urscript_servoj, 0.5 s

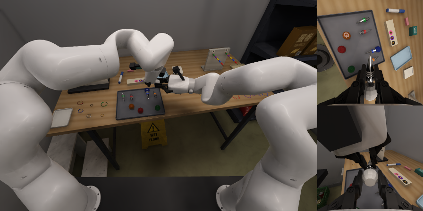R joints 48 12 -38 125 109 79 -137, 547 -11 179, 18 98 -4, 98 -18 5, 33. L joints 31 10 10 95 -29 70 133, 551 47 196, 37 25 -89, 93 -15 34, 19. Camera -24 0 644, 66 0 -75, -1 -100 0
servoj([0.8415, 0.2157, -0.6623, 2.1769, 1.8990, 1.3736, -2.3967]) # right
rq_move(161) # right
servoj([0.5372, 0.1789, 0.1696, 1.6532, -0.5087, 1.2268, 2.3239]) # left
rq_move(202) # left

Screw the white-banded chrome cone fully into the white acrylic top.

servoj([0.8249, 0.2118, -0.6421, 2.1794, 1.8980, 1.3720, -1.1493]) # right
rq_move(254) # right
servoj([0.5381, 0.1782, 0.1711, 1.6535, -0.5097, 1.2257, 2.3233]) # left
rq_move(255) # left
